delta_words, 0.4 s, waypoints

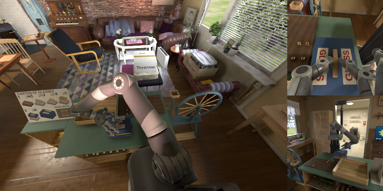R -207 748 381, 77 64 4, 9 -4 -100, 6, tips 0 -15 175, 30 99 175, 0 14 177, -30 103 173. Base. Camera 915, 0 75 66, 100 0 0

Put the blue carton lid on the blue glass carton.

R down 6 close 6t500517492i500500500m500473486r500505497 B500500500
